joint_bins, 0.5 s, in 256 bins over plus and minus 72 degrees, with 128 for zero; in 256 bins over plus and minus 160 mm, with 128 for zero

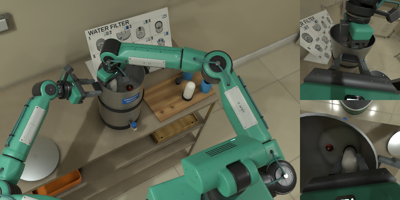R joints 108 -4 -109 60 -64 82 32, 658 106 243, 0 0 -100, -46 89 0, 44. L joints 72 54 -66 95 127 -57 126, 647 177 275, 14 -87 -46, -99 -16 0, 50. Torso joints 638. Base. Camera -99 349 1374, 48 -27 -84, -36 -93 10

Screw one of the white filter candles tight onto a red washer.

133 126 119 129 138 123 225 78 128 128 128 128 128 128 128 92 128 128 128 128
